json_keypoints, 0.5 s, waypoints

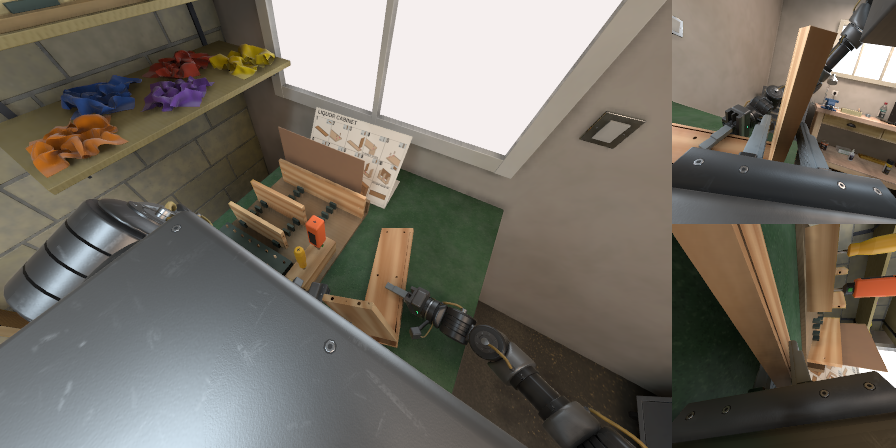R 412 27 37, 11 92 -38, -11 39 91, 15. L 241 86 159, 29 -94 17, -96 -29 0, 36. Base. Head 34 55. Camera 110 40 761, 47 32 -82, 56 -83 0
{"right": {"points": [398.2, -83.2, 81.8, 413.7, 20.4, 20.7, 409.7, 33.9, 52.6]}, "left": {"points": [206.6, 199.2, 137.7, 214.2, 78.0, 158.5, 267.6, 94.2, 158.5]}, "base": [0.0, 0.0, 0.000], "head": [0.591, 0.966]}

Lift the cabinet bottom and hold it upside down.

{"right": {"points": [398.1, -82.8, 99.3, 413.0, 23.5, 44.7, 410.6, 31.3, 62.9]}, "left": {"points": [189.8, 254.3, 128.4, 197.6, 133.1, 148.6, 251.0, 149.3, 148.2]}, "base": [0.1, 0.0, 0.000]}
